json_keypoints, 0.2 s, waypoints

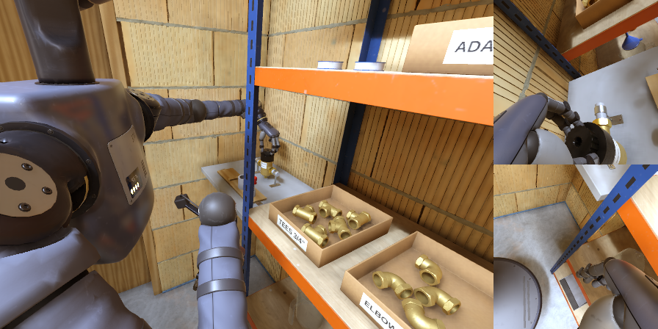R 260 1 902, -32 -21 -92, 55 75 -36, 96, tips 15 -12 123, 21 106 124, 4 106 125, -13 107 122, -28 104 102. L 531 593 1000, 0 0 -100, -68 73 0, 33, tips 25 -22 124, 24 -72 125, 5 -69 125, -10 -42 56, -22 -42 51. Base. Camera 271 -409 1374, 14 91 -40, 99 -14 3
{"right": {"points": [297.7, 26.8, 1012.5, 227.8, -42.6, 922.7, 291.2, 44.9, 880.6], "thumb": [15.0, -12.0, 123.1], "index": [21.1, 105.6, 124.2], "middle": [4.0, 106.3, 125.3], "ring": [-12.5, 106.7, 121.6], "little": [-28.2, 104.4, 102.2]}, "left": {"points": [530.6, 593.8, 1120.2, 512.6, 612.8, 1000.1, 549.1, 573.8, 1000.3], "thumb": [24.6, -21.9, 124.3], "index": [23.9, -71.7, 125.4], "middle": [4.5, -68.9, 125.1], "ring": [-9.9, -42.4, 55.8], "little": [-21.8, -41.7, 50.6]}, "base": [0.0, 0.0, 0.000]}

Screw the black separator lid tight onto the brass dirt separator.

{"right": {"points": [296.0, 26.5, 1012.7, 227.0, -43.4, 922.6, 290.0, 44.6, 880.8]}, "left": {"points": [529.2, 593.0, 1121.0, 516.2, 606.9, 1001.0, 542.1, 578.5, 1001.1], "thumb": [19.4, -35.9, 121.3], "index": [22.9, -63.7, 123.4], "middle": [5.5, -63.0, 123.1], "ring": [-10.0, -42.7, 55.6], "little": [-21.4, -41.5, 50.7]}, "base": [-0.1, 0.0, 0.000]}
